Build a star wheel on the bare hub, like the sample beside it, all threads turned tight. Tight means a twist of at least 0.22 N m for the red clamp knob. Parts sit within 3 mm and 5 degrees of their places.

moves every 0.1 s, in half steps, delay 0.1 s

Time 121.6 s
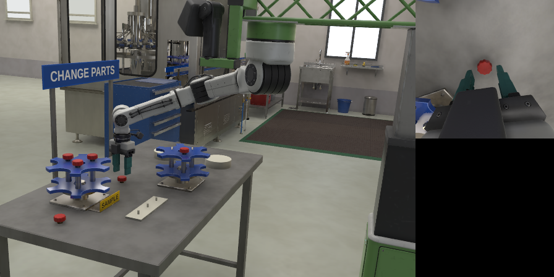C514 R421639658500600499414501552050e501550647

hold
R500502498502490500496
R500508498500480500500
R500522496500480500500
R500532498500486500500
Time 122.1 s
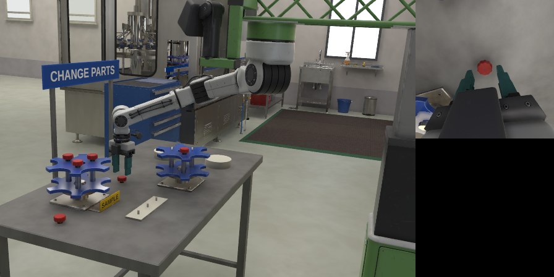C514 R421641658501600500410501544050e500551646

R500536498500492500500
R500534500
R500520500
R500506500
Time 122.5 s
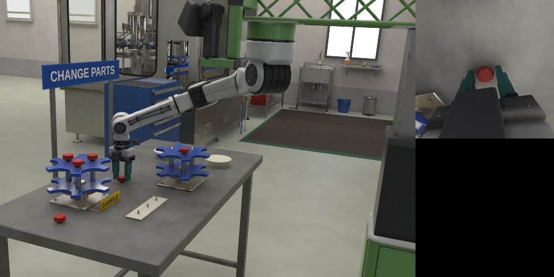C514 R421648657501600500408501539046e499555643

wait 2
R500500500500500500460
R500498500500500500460
R500498500500500500460
hold
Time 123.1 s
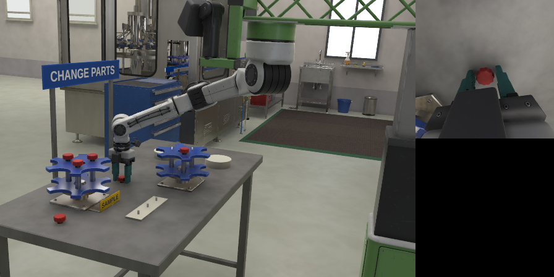C514 R421648657501600500408501539037e499555643

R502500500500500500463
hold
R500496500
R500490500
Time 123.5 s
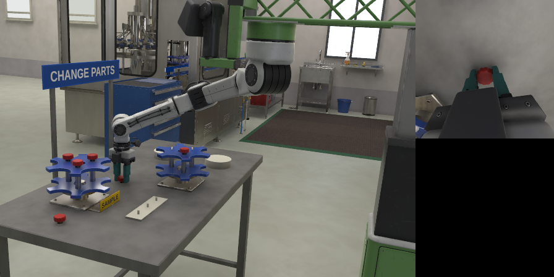C514 R421648657501600500408501539033e499555643

R502472502500488500500e507478511
R507450505500468500500e512460521
R513428511500450500500
R524418518500438500500
